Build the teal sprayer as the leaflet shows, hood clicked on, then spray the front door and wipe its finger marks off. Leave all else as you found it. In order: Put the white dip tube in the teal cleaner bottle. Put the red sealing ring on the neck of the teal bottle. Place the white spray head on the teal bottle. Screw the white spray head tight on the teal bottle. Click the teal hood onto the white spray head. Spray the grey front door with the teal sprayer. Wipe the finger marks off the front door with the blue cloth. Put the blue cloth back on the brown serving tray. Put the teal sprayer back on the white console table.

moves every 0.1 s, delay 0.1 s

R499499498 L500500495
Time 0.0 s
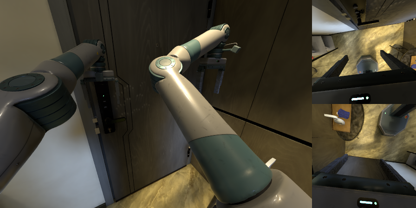C521 R569537383500600500410500457128e509508337 L433551380500600500590500543128e439518302 E474521

E510505
E536519
E567535
E591548
E596550
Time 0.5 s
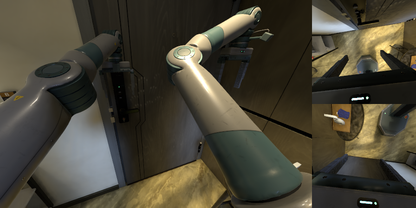C526 R594535369500600500404500473128e527506334 L460549389500600500596500527128e452516311 E484526

E578541
hold
hold
hold
hold
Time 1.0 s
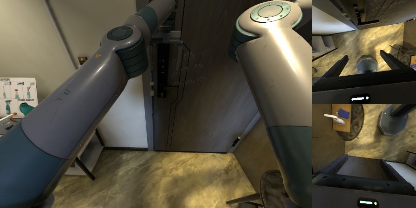C535 R634532333500600500400500505128e560502321 L513545395500600500600500495128e481512323 E503535

hold
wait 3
B500504500
B500509500
B500514500
R496497499 B499520500
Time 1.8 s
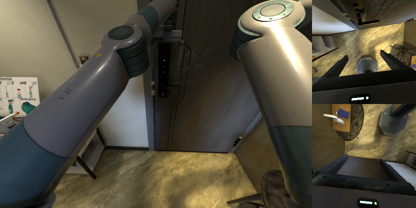C536 R634532333499600500400499505128e558502321 L513545395499600500600501494128e480512323 E503535

B499525500
B499530500
B499534500
B499539500
B499543501
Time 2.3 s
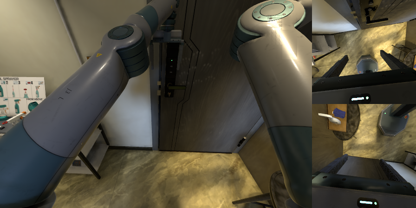C536 R634532333500600500400500505128e557502321 L513545395500600500600500495128e479512323 E503535

B499548501
B498552500
B498555500
L497500496 B498559500
B498562500
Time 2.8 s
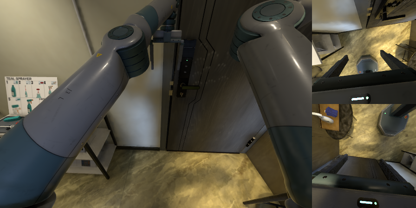C535 R634531333500600500400500505128e556502321 L513545395500600500600500495128e478512323 E503535

B498565500
B498567501
B498570501
B498571501
B498573500
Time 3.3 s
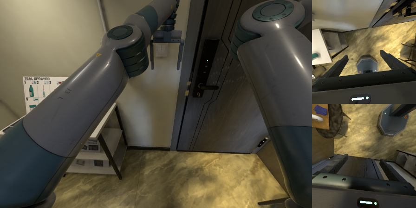C536 R635532333500600500400500505128e556502321 L513545395500600500600500495128e477512323 E503535

B498574500
B498575500
B498575501
B498575501
B498575500
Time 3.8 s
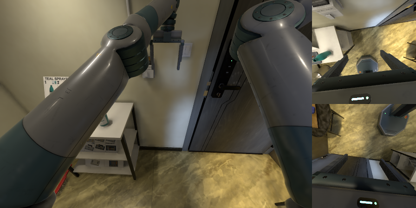C536 R635531333500600500400500505128e556502321 L514545395500600500600500495128e477512323 E503535

B498574500
B498573500
B498571501
B498569501
B498567500
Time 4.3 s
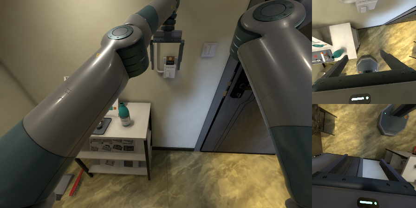C536 R635531333500600500400500505128e560502321 L514545395500600500600500495128e482512323 E503535

B498565500
B498562500
B498558500
B498555500
B499551501
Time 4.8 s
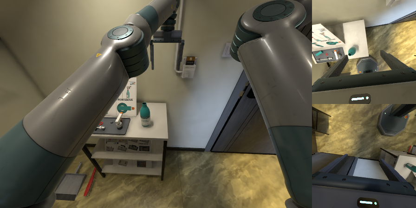C536 R635531333500600500400500505128e558502321 L514545395500600500600500495128e479512323 E503535

B499547501
B499543500
B499539500
B499534500
B499529500
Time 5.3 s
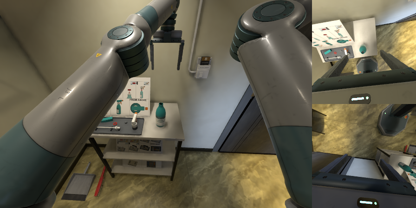C536 R635531333500600500400500505128e561502321 L514545395500600500600500495128e482512323 E503535

B499524500
B499519500
B499514500
B500509500
hold
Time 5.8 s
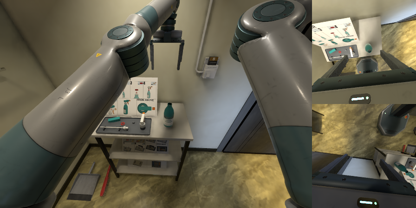C536 R635531333500600500400500505128e561502321 L514545395500600500600500495128e482512323 E503535

hold
hold
hold
hold
hold
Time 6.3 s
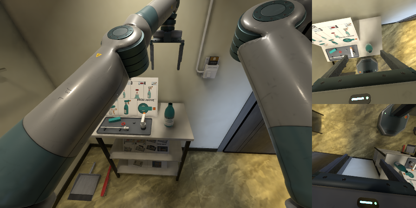C536 R635532333500600500400500505128e560502321 L514545395500600500600500495128e481512323 E503535

hold
hold
hold
R499501499 L498503496
R498508499e501511501 L497509496e499511501
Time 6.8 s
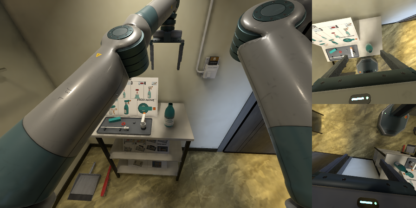C536 R635532333500600500400500505128e560502321 L514545395500600500600500495128e481512323 E503535

R498516499e501520501 L497518496e499520501
R498523499e501526501 L497525496e499527501
R499522499e502526500 L497525497e499527501
R499517498e502521500 L498519496e499522501
R499509498
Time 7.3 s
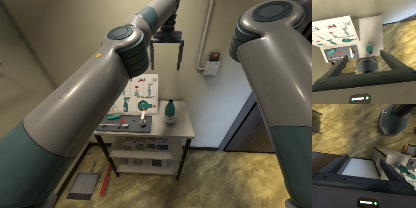C536 R635532333500600500400500505128e560502321 L513546395500600500600500495128e481512323 E503535

hold
hold
hold
hold
B501498500
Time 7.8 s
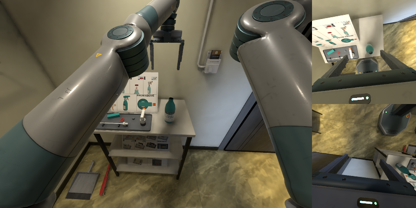C535 R635532333500600500400500505128e560502321 L514545395500600500600500495128e481512323 E503535

B503490500
B507478501
B510470502
R505502500 B509474501
B505487500
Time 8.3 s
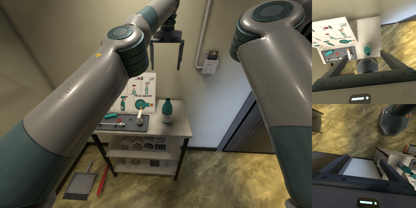C535 R635532333500600500400500505128e561503322 L514545395500600500600500495128e483512324 E503535

hold
hold
hold
hold
hold
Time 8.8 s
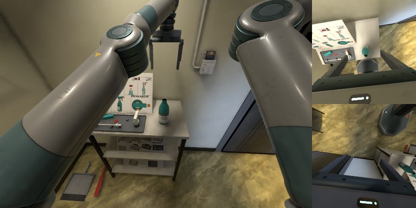C535 R635531333500600500400500505128e561502321 L513545395500600500600500495128e483512324 E503535

hold
hold
hold
hold
hold
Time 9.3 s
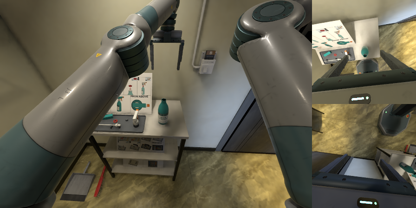C536 R635532333500600500400500505128e560502321 L513545395500600500600500495128e481512323 E503535

hold
R499500500500499498500 L496503497500498500460e474502512
R498501502501498496500e489501500 L491506494500496500460e449503521
R496502504501498494500 L486508493500494499460
R495502505501498493500 L485509491500494499500
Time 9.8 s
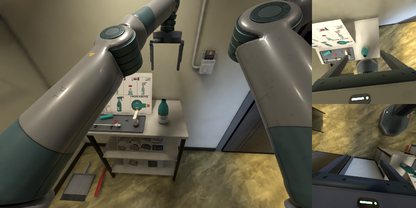C535 R635532333501600500400501504128e558503321 L513546395499600500600501497128e473512327 E503535

R498505506501497489500 L484511490500491499500
R500509510502495484500 L482516489500488500460e455505510
R498511514502493480500 L477520489500486499460e452503509
R495510516502492478500 L474521488499485499464e454500504
R495510516502492477500 L473521488499485499500e458502503
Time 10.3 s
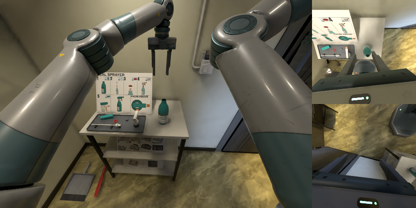C536 R634536338520598503402520499128e546509324 L506553391499600501599501512049e450514333 E503535

R496510516503492477500 L475521487499485499500
R497511515503493478500e466557511 L476521488499485499500
R497510516503493478500e481578517 L477521488499485500500
R497510517502493478500e493590518 L477520489500485500500
R497510518502492478500e496589512 L477521489500485500500
